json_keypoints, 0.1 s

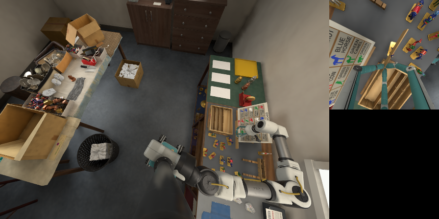R 495 -469 135, -2 1 -100, -30 95 2, 3, tips 0 -5 199, 7 6 199, -7 6 199. Base. Head 30 69. Camera 39 16 1134, 31 19 -93, 50 -87 -1
{"arm": {"points": [497.7, -470.9, 254.8, 498.8, -480.0, 134.6, 491.9, -458.1, 135.0], "thumb": [0.0, -5.3, 199.5], "index": [6.9, 5.7, 199.2], "middle": [-7.3, 5.7, 199.1]}, "base": [0.0, 0.0, 0.000], "head": [0.522, 1.200]}

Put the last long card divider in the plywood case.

{"arm": {"points": [559.2, -425.8, 253.5, 559.8, -433.7, 133.3, 553.7, -414.7, 133.7], "thumb": [0.0, 6.5, 194.9], "index": [2.0, -2.1, 196.4], "middle": [-2.0, -2.2, 195.9]}, "base": [0.1, 0.1, 0.000]}
